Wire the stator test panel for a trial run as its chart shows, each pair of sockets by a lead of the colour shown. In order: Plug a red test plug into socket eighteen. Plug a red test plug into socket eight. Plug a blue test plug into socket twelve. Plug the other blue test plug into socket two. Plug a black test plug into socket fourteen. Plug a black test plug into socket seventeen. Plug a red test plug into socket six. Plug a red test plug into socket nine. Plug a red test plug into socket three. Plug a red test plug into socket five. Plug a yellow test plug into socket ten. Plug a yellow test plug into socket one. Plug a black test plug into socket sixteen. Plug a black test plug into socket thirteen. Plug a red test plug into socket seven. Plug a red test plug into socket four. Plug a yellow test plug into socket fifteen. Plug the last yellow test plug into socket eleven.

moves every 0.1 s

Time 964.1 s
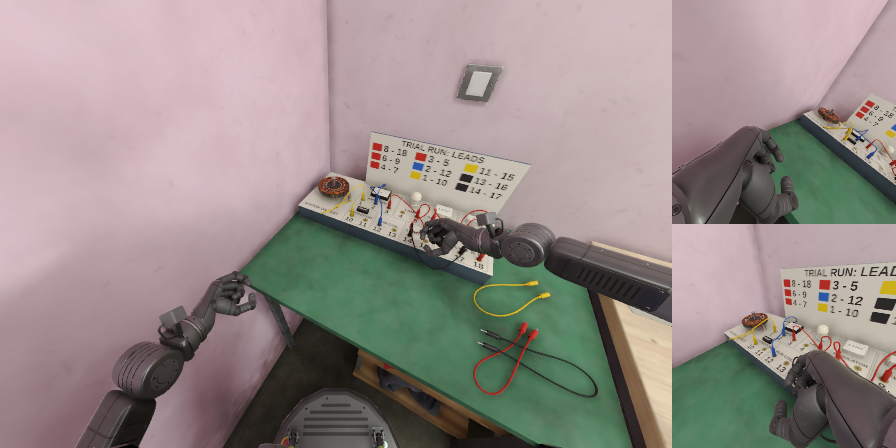C546 R555622342433574502503500600012t518528606i517566608m506543574r490540566l478539560e630568255 L448629314577547544549500413011t518472606i518434608m507457574r490460566l478461559e407624197 E500545

B492495490
B480487475
B468478458
B459473448
B457472445
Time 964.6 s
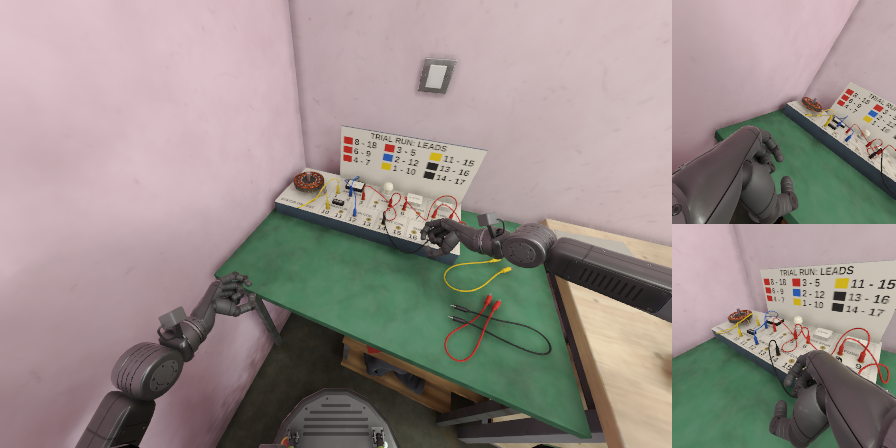C546 R556623341433574502504500600012t518528606i517566608m506543574r490540566l478539560e631567252 L448629313577547544549500413011t518472606i518434608m507457574r490460566l478461559e408624194 E500545

B460474449
B468479459
B482488476
R494501506
hold
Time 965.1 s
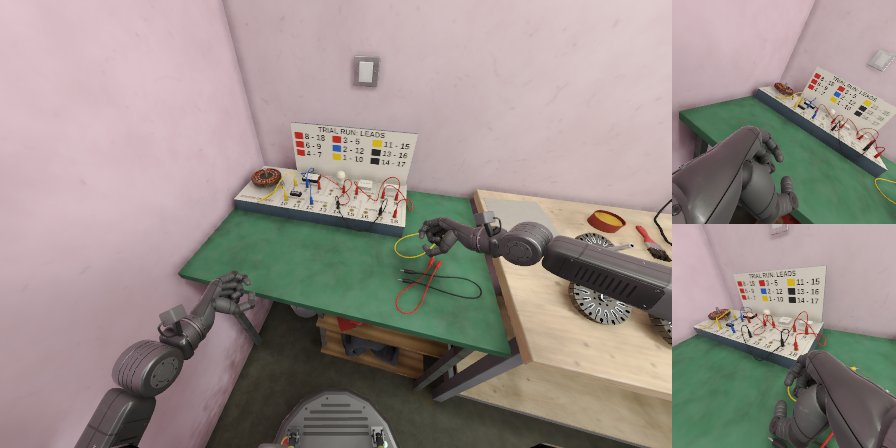C545 R554622344433574503504500600012t518528606i517566608m506543574r490540566l478539560e628568258 L446629316577547544550501413011t518472606i518434608m507457574r490460566l478461559e405625200 E500545

hold
hold
hold
hold
hold
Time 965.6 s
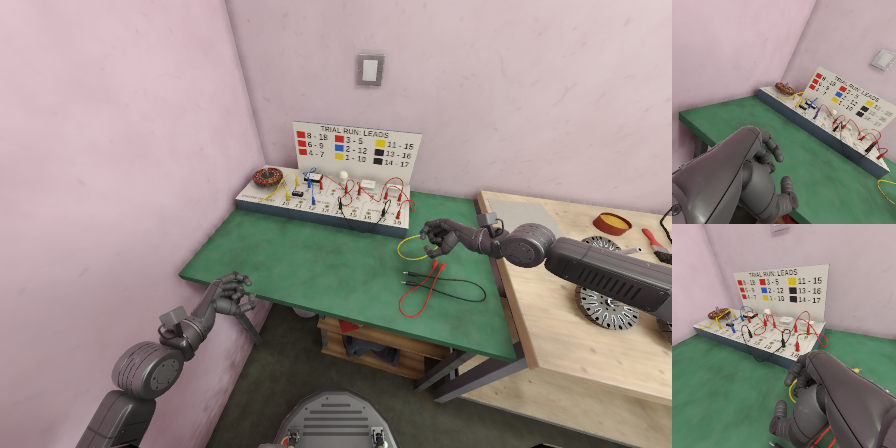C546 R555623342433574502504500600012t518528606i517566608m506543574r490540566l478539560e630568255 L448629314577547544549500413011t518472606i518434608m507457574r490460566l478461559e407624197 E500545

hold
hold
R497508498500502497500
R497516492500504495500
R495525488499505494500
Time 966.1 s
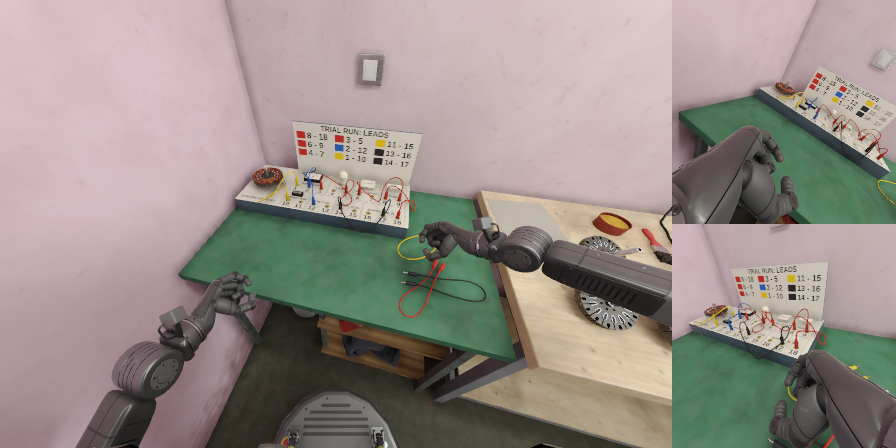C546 R555626341435576504506500600012t518528606i517566608m506543574r490540566l478539560e630569254 L448629314577547544549500413011t518472606i518434608m507457574r490460566l478461559e407624196 E500545

R495531488499505494500
R494535488499505494500
R495537489499505494500
R494538490500505494500
R496537491500505493500
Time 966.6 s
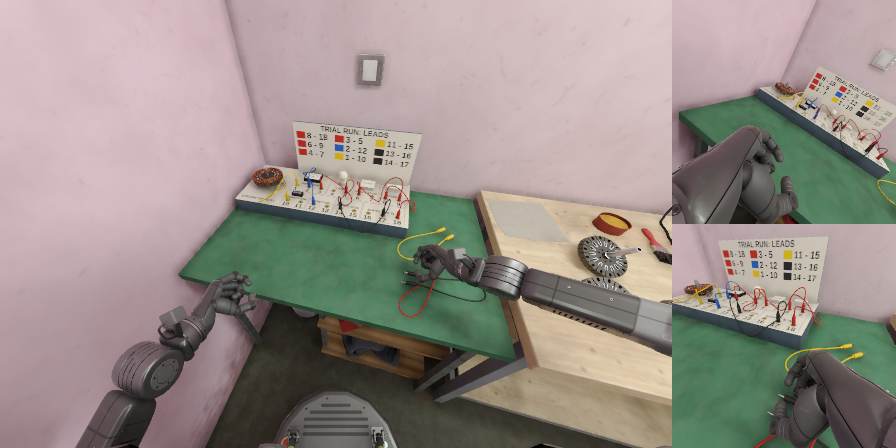C546 R553643335444582508514500599012t518528606i517566608m506543574r490540566l478539560e628577254 L448629314577547544549500413011t518472606i518434608m507457574r490460566l478461559e407624197 E500545

R497529494499505493500
R498520497499505494500
R499511499499504496500
R499506500
hold
